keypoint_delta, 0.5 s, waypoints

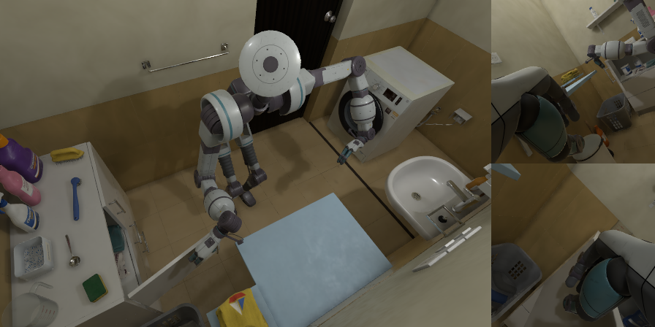R -143 1272 320, -37 92 -13, -65 -36 -67, 13, tips 21 42 153, 30 75 154, 6 75 154. L 703 1289 951, -44 76 -48, 50 65 58, 24, tips 21 -36 153, 30 -80 154, 6 -81 154. Base. Camera 2055, 5 82 57, 100 -6 0

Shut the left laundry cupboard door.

R492499507501501500501501500t500500500i500500500m500500500 L500500500t500500500i500499500 B500500500
